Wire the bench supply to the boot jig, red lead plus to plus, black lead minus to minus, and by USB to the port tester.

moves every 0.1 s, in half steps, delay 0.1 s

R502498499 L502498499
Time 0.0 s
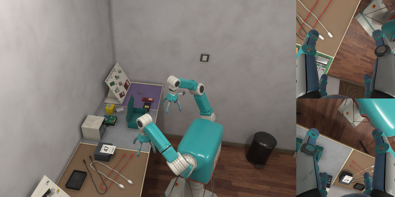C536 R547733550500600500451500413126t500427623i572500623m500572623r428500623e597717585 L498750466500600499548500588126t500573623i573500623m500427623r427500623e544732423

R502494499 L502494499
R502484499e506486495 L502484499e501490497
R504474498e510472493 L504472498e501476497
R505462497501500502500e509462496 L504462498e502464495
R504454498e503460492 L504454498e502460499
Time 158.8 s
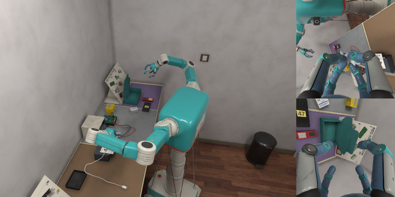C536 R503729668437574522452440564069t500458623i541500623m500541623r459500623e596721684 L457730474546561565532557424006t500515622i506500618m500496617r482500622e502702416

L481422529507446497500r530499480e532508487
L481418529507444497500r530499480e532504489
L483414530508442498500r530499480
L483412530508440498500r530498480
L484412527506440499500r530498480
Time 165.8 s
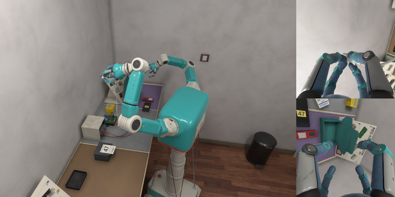C536 R503729668437574522452440564069t500458623i541500623m500541623r459500623e596721684 L444638491411541521545564562007t500516622i506500618m500496617r482500622e480678445

Lt499484491r531495478
Lt499484491r531495478
Lt499484491r531495478
Lt499484491r531495478
Lt499484491r531495478
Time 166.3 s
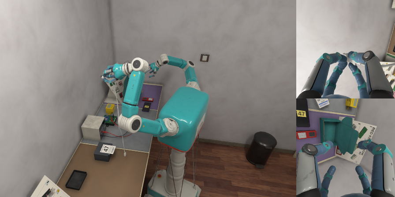C536 R503729668437574522452440564069t500458623i541500623m500541623r459500623e596721684 L444638491411541521545564562007t500516622i506500618m500496617r482500622e480678445

Lt499484491r531494478
Lt499484491r531494478
Lt499484491r531494478
Lt499484491r531494478
Lt499484491r531494478
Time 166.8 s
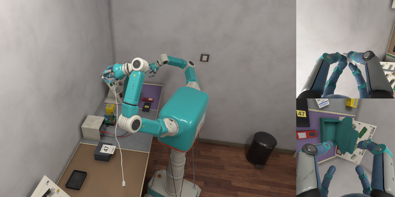C536 R503729668437574522452440564069t500458623i541500623m500541623r459500623e596721684 L444638491411541521545564562007t500516622i506500618m500496617r482500622e480678445

Lt499484491r531494478
Lt499484491r531494478
Lt499484491r531494478
Lt499484491r531494478
Lt499484491r531494478
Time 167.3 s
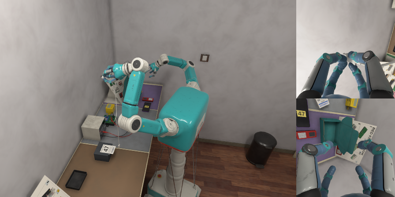C536 R503729668437574522452440564069t500458623i541500623m500541623r459500623e596721684 L444638491411541521545564562007t500516622i506500618m500496617r482500622e480678445

Lt499484491r531494478
Lt499484491r531494478
Lt499484491r531494478
Lt499484491r531494478
Lt499484491r531494478
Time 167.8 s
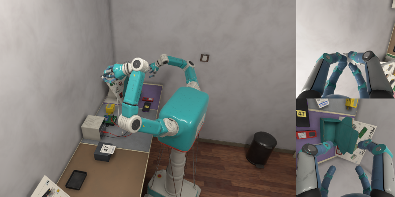C536 R503729668437574522452440564069t500458623i541500623m500541623r459500623e596721684 L444638491411541521545564562007t500516622i506500618m500496617r482500622e480678445

Lt499484491r531494478
Lt499484491r531494478
Lt499484491r531494478
Lt499484491r531494478
Lt499485491r531494478
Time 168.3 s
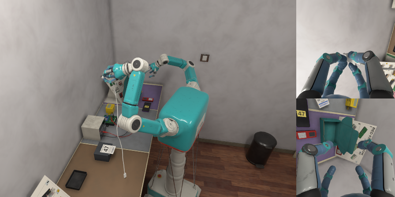C536 R503729668437574522452440564069t500458623i541500623m500541623r459500623e596721684 L444638491411541521545564562007t500516622i506500618m500496617r482500622e480678445

Lt499485491r531494478
Lt499485491r531494478
Lt499485491r531494478
Lt499485492r531494478
Lt499485492r531494478
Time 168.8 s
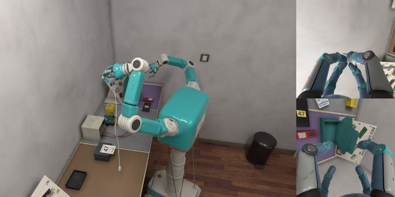C536 R503729668437574522452440564069t500458623i541500623m500541623r459500623e596721684 L444638491411541521545564562007t500516622i506500618m500496617r482500622e480678445

Lt499485492r531494478
Lt499485492r531494478
Lt499485491r531494478
Lt499485491r531494478
Lt499485492r531494478
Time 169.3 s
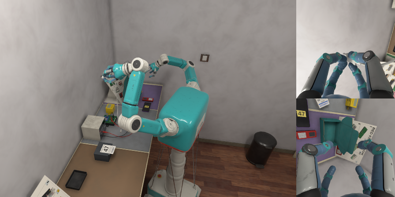C536 R503729668437574522452440564069t500458623i541500623m500541623r459500623e596721684 L444638491411541521545564562007t500516622i506500618m500496617r482500622e480678445

Lt499485492r531494478
Lt499485492r531494478
Lt499485492r531494478
Lt499485492r531494478
Lt499485492r531494478
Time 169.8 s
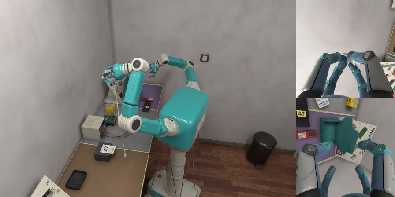C536 R503729668437574522452440564069t500458623i541500623m500541623r459500623e596721684 L444638491411541521545564562007t500516622i506500618m500496617r482500622e480678445

Lt499485492r531494478
Lt499485492r531494478
Lt499484492r531494478
Lt499484491r531494478
Lt499484491r531494478
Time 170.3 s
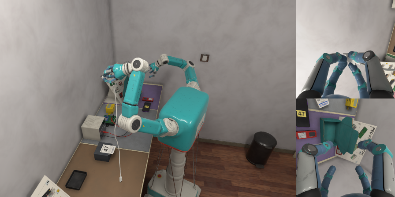C536 R503729668437574522452440564069t500458623i541500623m500541623r459500623e596721684 L444638491411541521545564562007t500516622i506500618m500496617r482500622e480678445

Lt499484491r531494478
Lt499484491r531494478
Lt499484491r531494478
Lt499484491r531494478
Lt499484491r531494478
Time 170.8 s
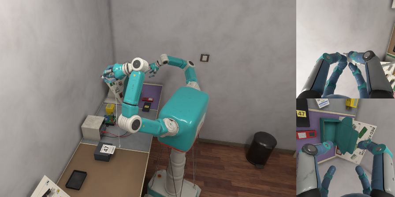C536 R503729668437574522452440564069t500458623i541500623m500541623r459500623e596721684 L444638491411541521545564562007t500516622i506500618m500496617r482500622e480678445

Lt499484491r531494478
Lt499484491r531494478
Lt498484491r531494478
Lt498484491r531494478
Lt498484491r531494478
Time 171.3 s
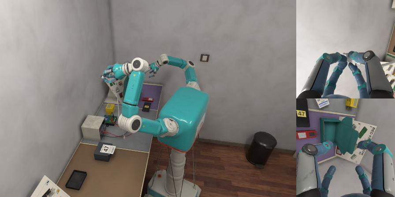C536 R503729668437574522452440564069t500458623i541500623m500541623r459500623e596721684 L444638491411541521545564562007t500516622i506500618m500496617r482500622e480678445

Lt498484491r531494478
Lt498484491r530494478
Lt498484491r530494478
Lt498484491r530494478
Lt498484491r530494478
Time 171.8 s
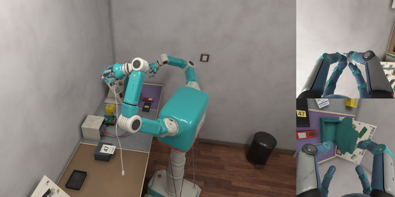C536 R503729668437574522452440564069t500458623i541500623m500541623r459500623e596721684 L444638491411541521545564562007t500516622i506500618m500496617r482500622e480678445

Lt498484491r530494478
Lt498484491r530494478
Lt498484491r530494478
Lt498484491r530494478
Lt498484491r530494478
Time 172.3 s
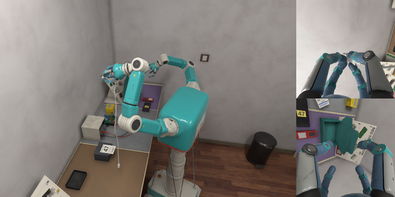C536 R503729668437574522452440564069t500458623i541500623m500541623r459500623e596721684 L444638491411541521545564562007t500516622i506500618m500496617r482500622e480678445

Lt498484491r530494478
Lt498484491r530494478
Lt498484491r530494478
Lt498484491r530494478
Lt498484491r530494478
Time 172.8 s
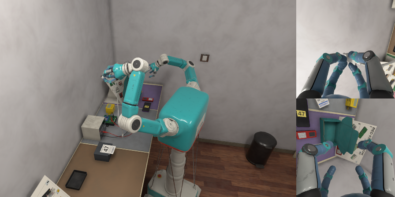C536 R503729668437574522452440564069t500458623i541500623m500541623r459500623e596721684 L444638491411541521545564562007t500516622i506500618m500496617r482500622e480678445

Lt498484491r530494478
Lt498484491r530494478
Lt498484491r530494478
Lt498484491r530494478
Lt498484491r530494478
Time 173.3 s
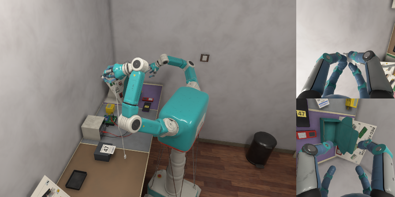C536 R503729668437574522452440564069t500458623i541500623m500541623r459500623e596721684 L444638491411541521545564562007t500516622i506500618m500496617r482500622e480678445

Lt498484491r530494478
Lt498484491r530494478
Lt498484491r530494478
Lt498484491r530494478
Lt498484491r530494478
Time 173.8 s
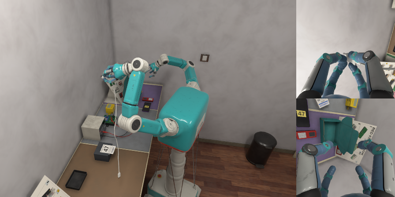C536 R503729668437574522452440564069t500458623i541500623m500541623r459500623e596721684 L444638491411541521545564562007t500516622i506500618m500496617r482500622e480678445

Lt498484491r530494478
Lt498484491r530494478
Lt498484491r530494478
Lt498484491r530494478
Lt498484491r530494478
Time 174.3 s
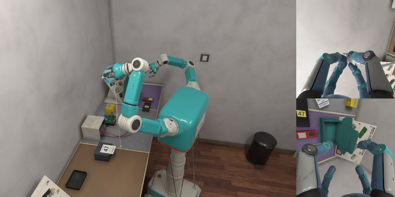C536 R503729668437574522452440564069t500458623i541500623m500541623r459500623e596721684 L444638491411541521545564562007t500516622i506500618m500496617r482500622e480678445

Lt498484491r530494478
Lt498484491r530494478
Lt498484491r530494478
Lt498484491r530494478
Lt498484491r530494478
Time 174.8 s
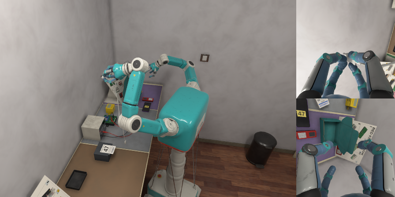C536 R503729668437574522452440564069t500458623i541500623m500541623r459500623e596721684 L444638491411541521545564562007t500516622i506500618m500496617r482500622e480678445

Lt498484491r530494478
Lt498484491r530494478
Lt498484491r530494478
Lt498484491r530494478
Lt498484491r530494478
